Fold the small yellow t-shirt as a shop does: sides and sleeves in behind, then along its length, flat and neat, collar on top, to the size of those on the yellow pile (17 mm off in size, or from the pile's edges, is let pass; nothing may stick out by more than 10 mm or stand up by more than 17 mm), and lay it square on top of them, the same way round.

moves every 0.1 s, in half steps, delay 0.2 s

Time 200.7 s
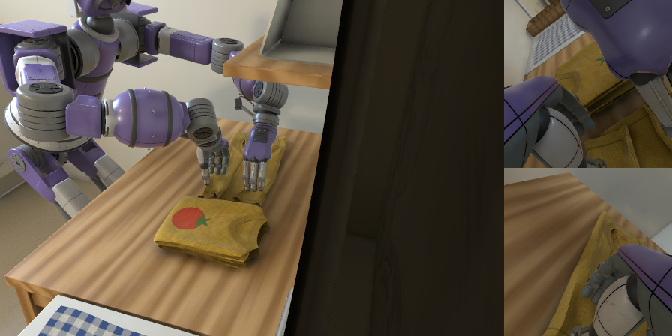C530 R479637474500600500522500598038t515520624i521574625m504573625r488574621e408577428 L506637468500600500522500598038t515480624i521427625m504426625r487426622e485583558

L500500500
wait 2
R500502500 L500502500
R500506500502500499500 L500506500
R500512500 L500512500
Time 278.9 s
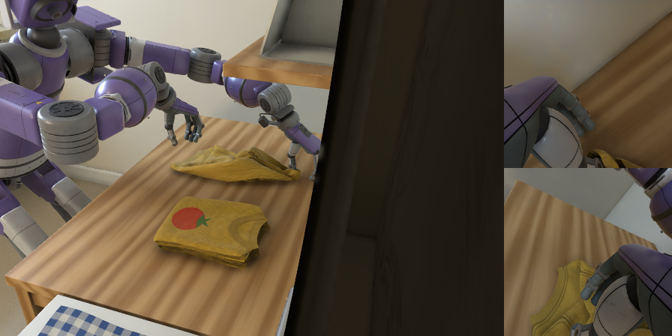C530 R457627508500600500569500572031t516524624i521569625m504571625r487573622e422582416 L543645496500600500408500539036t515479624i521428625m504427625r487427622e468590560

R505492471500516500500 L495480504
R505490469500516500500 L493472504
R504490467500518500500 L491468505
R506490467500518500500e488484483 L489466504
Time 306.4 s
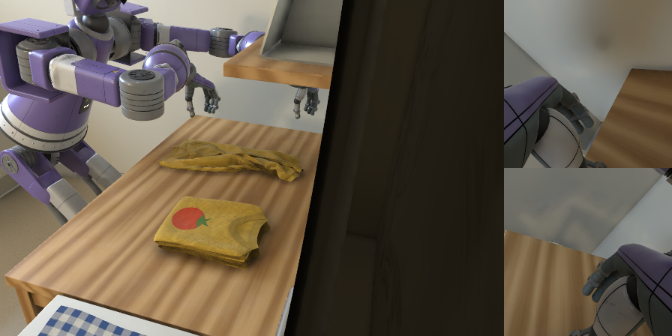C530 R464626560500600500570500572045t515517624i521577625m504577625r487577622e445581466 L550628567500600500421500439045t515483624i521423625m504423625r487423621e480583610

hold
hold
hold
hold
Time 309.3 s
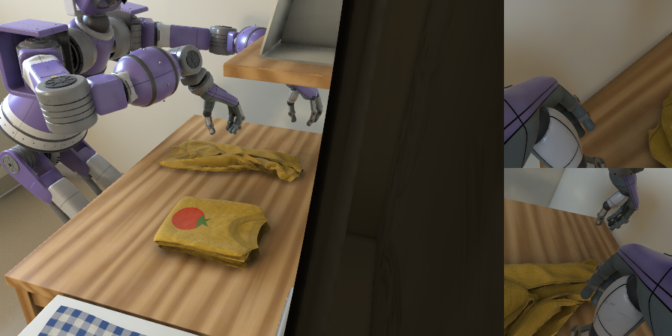C530 R487617502500600500589500546034t515522624i521571626m504571625r487572622e416576435 L543623538500600500411500545034t515478624i521429626m504429625r487428621e480582611

R544508454500506500500 L494496475500528500500
R543508457500504500500 L495496477500526500500
R542508459500504500500 L495496478500524500500
R537506465500504500500 L496496480500520500500
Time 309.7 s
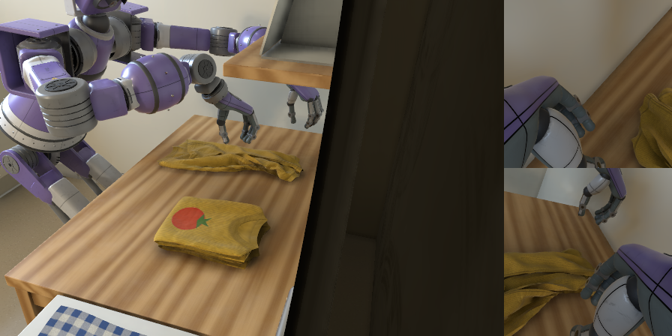C530 R497619492500600500591500542034t515522624i521571626m504571625r487572622e417578435 L542622532500600500423500564034t515478624i521429626m504429625r487428621e480583608

R532506469499504498500 L496496482500518500500
R527506472499504498500e508494504 L498498486500514500500
R524504478e508494506 L496498489500512500500e502494493
R516502484 L498498492500508500500
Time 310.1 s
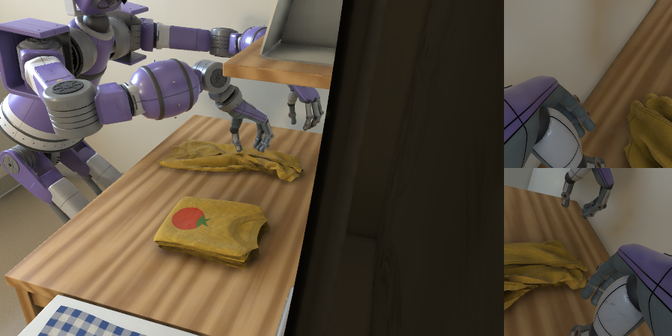C530 R505620484500600501592500540034t515522624i521571626m504571625r487572622e419578437 L541621528500600500434500575034t515478624i521429626m504429625r487428621e481583605

R510502491500502500500 L499498496500506500500
R505502496 L499502498
hold
hold
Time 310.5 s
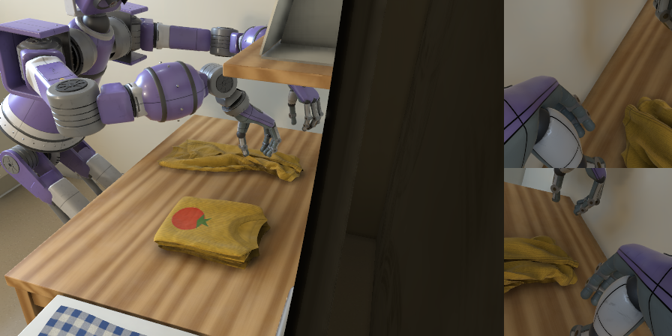C530 R508621481500600501592500539034t515522624i521571626m504571625r487572622e420578437 L540621526500600500438500579034t515478624i521429626m504429625r487428621e481582604

hold
L498502494500504500500
L498506488501508497500
L496510476503514495500
L495514466504520494500
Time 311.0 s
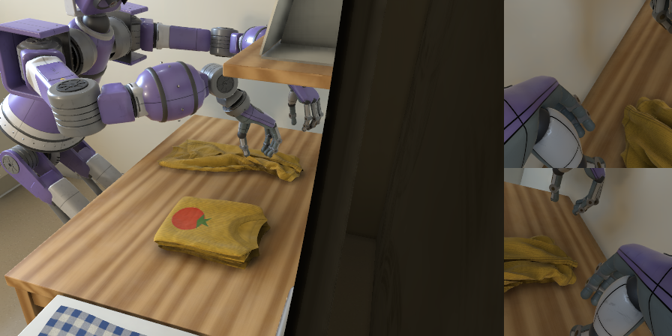C530 R508621481500600500592500539034t515522624i521571626m504571625r487572622e420578437 L540621525501600500440500580034t515478624i521429626m504429625r487428621e481582603

L495516459504526492500
L495520453503528491500
L495522453505530490500
L494524454505530490500
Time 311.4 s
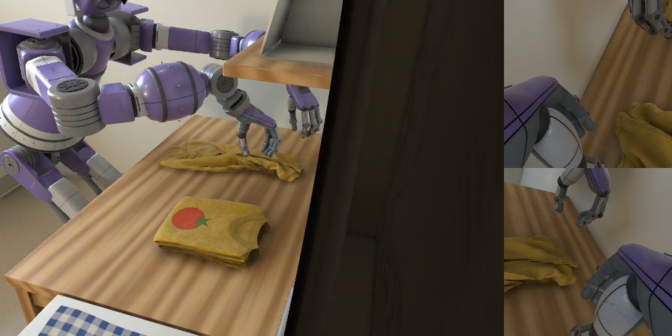C530 R508621481500600500592500539034t515522624i521571626m504571625r487572622e420578437 L540624518506600503454500589034t515478624i521429626m504429625r487428621e481584595

L495524458503528491500
L495526464501526491500
L495524470500520494500
L498524480501514496500
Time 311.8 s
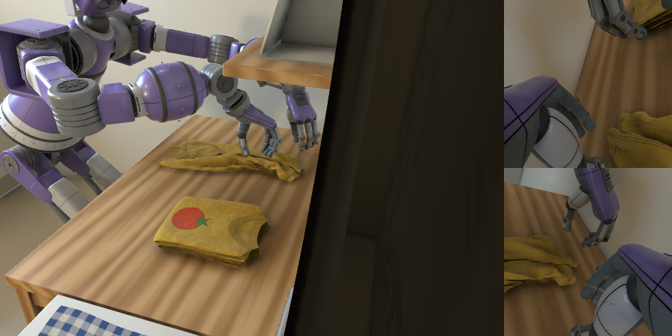C530 R508621481500600500592500539034t515522624i521571626m504571625r487572622e420578437 L539629508514599504474500597034t515478624i521429626m504429625r487428621e481586585

L500524487501510497500
L499526492499506498500
L499528496499504498500
L499528498500504500500
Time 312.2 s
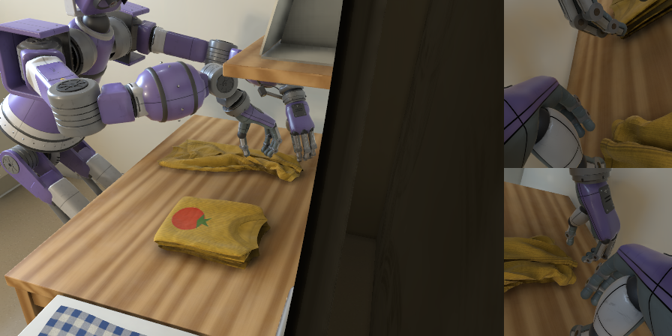C530 R508621481500600500592500539034t515522624i521571626m504571625r487572622e420578437 L539635504517599503484500599034t515478624i521429626m504429625r487428621e480589581

L499528496500504500500
L499526496
L500518500499502498500
L500512500
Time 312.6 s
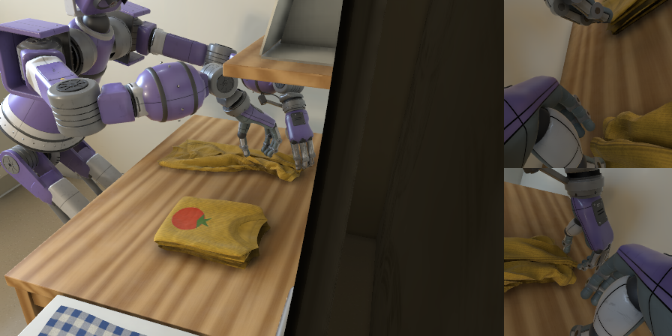C530 R508621481500600500592500539034t515522624i521571626m504571625r487572622e420578437 L538641503517598502487500599034t515478624i521429626m504429625r487428621e479592579

hold
hold
hold
L501502502t500495500i500506500m500505500r500505500
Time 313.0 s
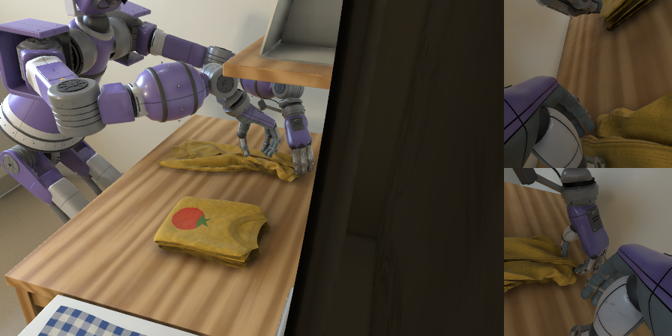C530 R508621481500600500592500539034t515522624i521571626m504571625r487572622e420578437 L538643503518598502488501599034t515478624i521429626m504429625r487428621e479593579

hold
Lt500495500i500506500m500505500r500505500
L501500502t500495500i500506500m500505500r500505500
Lt500496500i500506500m500505500r500505500
L499500503t500496500i500506500m500505500r500505500
